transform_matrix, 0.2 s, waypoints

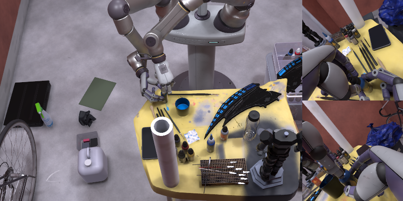R 548 -123 49, 30 92 -26, 95 -30 5, 23, tips 16 31 136, 24 71 138, 5 70 138, -11 28 71. L 549 -115 95, 1 -1 -100, -83 -56 0, 15, tips 16 -32 137, 24 -66 138, 6 -63 138, -11 -28 70. Camera 1478 159 1423, -53 -20 -82, -19 98 -11
right matrix: 0.028 0.953 0.302 0.548 0.261 -0.298 0.918 -0.123 0.965 0.053 -0.257 0.049; gripper: 0.023; thumb: 0.016 0.031 0.136; index: 0.024 0.071 0.138; middle: 0.005 0.070 0.138; ring: -0.011 0.028 0.071
left matrix: 0.558 -0.830 0.008 0.549 -0.830 -0.558 -0.010 -0.115 0.013 -0.001 -1.000 0.095; gripper: 0.015; thumb: 0.016 -0.032 0.137; index: 0.024 -0.066 0.138; middle: 0.006 -0.063 0.138; ring: -0.011 -0.028 0.070

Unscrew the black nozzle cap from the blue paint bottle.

right matrix: 0.030 0.953 0.302 0.549 0.260 -0.300 0.918 -0.123 0.965 0.051 -0.257 0.048; gripper: 0.009; thumb: 0.018 0.064 0.123; index: 0.022 0.051 0.131; middle: 0.005 0.052 0.129; ring: -0.011 0.028 0.070
left matrix: 0.847 -0.531 0.007 0.547 -0.531 -0.847 0.001 -0.115 0.005 -0.005 -1.000 0.094; gripper: 0.001; thumb: 0.018 -0.048 0.132; index: 0.023 -0.055 0.135; middle: 0.005 -0.056 0.134; ring: -0.011 -0.028 0.069
